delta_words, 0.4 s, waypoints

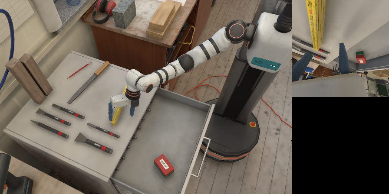R -110 993 563, -16 94 -30, 89 27 36, 96. Camera 1893, -3 83 55, 100 4 0

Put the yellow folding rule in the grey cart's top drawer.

R left 26 up 19 away 51 tipnear 7 cw 22 tipright 10
